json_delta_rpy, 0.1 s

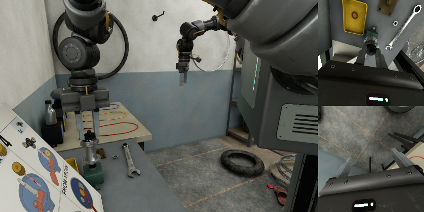R 396 -495 1008, 0 0 -100, 0 100 0, 110. L 541 176 947, 0 0 -100, -68 -73 0, 27. Camera 231 547 1146, 28 -92 -26, -96 -29 1

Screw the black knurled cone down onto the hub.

{"left": {"rotation": {"roll": 0.0, "pitch": 0.1, "yaw": -11.8}, "grip": 0.00}}
